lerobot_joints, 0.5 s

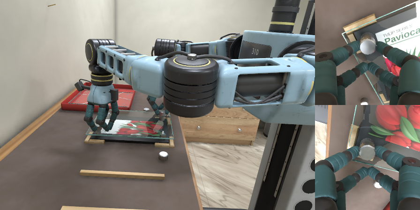R joints 76 42 -77 124 83 -99 62, 371 -108 816, 0 0 -100, 95 31 0, 18, tips 19 -17 130, 19 17 131, -19 6 127, -19 -6 127. L joints 84 15 -82 69 -97 94 -60, 549 56 816, 0 0 -100, -38 -92 0, 19, tips 18 18 130, 19 -17 131, -19 -6 127, -19 7 127. Torso joints 555. Base. Camera 410 653 1118, -3 -94 -35, -100 1 7
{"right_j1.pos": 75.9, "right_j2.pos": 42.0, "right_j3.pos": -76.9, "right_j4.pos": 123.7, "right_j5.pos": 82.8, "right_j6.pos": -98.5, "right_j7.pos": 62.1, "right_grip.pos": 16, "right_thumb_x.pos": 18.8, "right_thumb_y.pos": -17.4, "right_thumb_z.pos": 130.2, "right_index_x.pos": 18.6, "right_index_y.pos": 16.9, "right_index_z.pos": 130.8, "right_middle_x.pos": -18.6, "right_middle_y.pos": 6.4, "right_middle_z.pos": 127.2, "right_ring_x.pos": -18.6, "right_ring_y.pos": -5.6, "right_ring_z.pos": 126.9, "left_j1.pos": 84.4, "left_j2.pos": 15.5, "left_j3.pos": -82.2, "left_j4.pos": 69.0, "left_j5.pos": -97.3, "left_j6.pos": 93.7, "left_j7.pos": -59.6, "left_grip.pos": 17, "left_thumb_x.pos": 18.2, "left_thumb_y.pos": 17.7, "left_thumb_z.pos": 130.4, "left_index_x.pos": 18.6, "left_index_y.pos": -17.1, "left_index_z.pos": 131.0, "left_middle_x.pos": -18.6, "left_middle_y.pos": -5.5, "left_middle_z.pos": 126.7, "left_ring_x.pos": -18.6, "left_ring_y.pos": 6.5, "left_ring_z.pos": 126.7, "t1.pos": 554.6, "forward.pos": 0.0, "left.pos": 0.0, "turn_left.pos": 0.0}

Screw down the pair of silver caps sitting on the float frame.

{"right_j1.pos": 73.9, "right_j2.pos": 41.2, "right_j3.pos": -75.6, "right_j4.pos": 127.4, "right_j5.pos": 82.3, "right_j6.pos": -100.3, "right_j7.pos": 137.6, "right_grip.pos": 3, "right_thumb_x.pos": 18.8, "right_thumb_y.pos": -5.7, "right_thumb_z.pos": 126.0, "right_index_x.pos": 18.6, "right_index_y.pos": -3.2, "right_index_z.pos": 121.9, "right_middle_x.pos": -18.6, "right_middle_y.pos": -0.1, "right_middle_z.pos": 124.3, "right_ring_x.pos": -18.6, "right_ring_y.pos": 0.5, "right_ring_z.pos": 124.0, "left_j1.pos": 86.1, "left_j2.pos": 14.0, "left_j3.pos": -84.1, "left_j4.pos": 62.6, "left_j5.pos": -95.6, "left_j6.pos": 92.7, "left_j7.pos": -135.4, "left_grip.pos": 4, "left_thumb_x.pos": 18.2, "left_thumb_y.pos": 5.5, "left_thumb_z.pos": 126.2, "left_index_x.pos": 18.6, "left_index_y.pos": 2.8, "left_index_z.pos": 122.8, "left_middle_x.pos": -18.6, "left_middle_y.pos": 1.3, "left_middle_z.pos": 124.0, "left_ring_x.pos": -18.6, "left_ring_y.pos": 0.4, "left_ring_z.pos": 123.6, "t1.pos": 554.5, "forward.pos": 0.0, "left.pos": -0.1, "turn_left.pos": 0.0}
